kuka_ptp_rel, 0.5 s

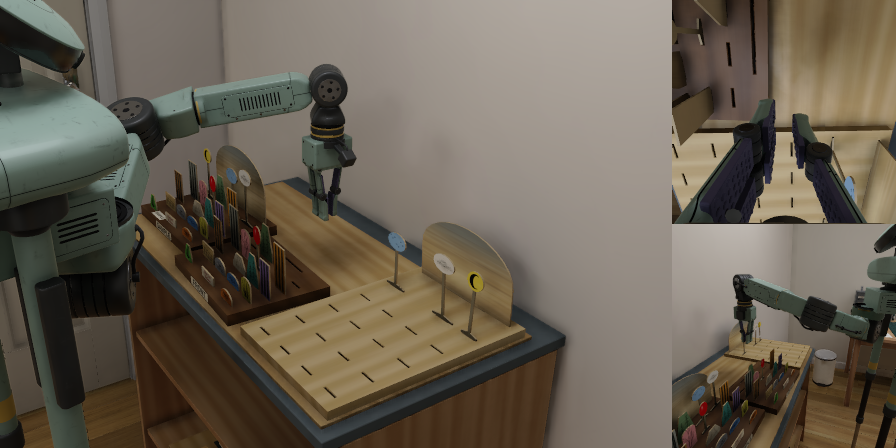R joints -55 108 81 89 72 99 64, 752 73 173, -1 0 -100, 98 -19 -1, 15. Torso joints 618. Base. Camera -196 -957 784, 62 66 -42, 73 -68 1

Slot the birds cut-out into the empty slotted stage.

PTP_REL {A1 17.22, A2 1.53, A3 3.26, A4 -12.36, A5 0.39, A6 0.58, A7 -5.65}
GRIP(24.0)
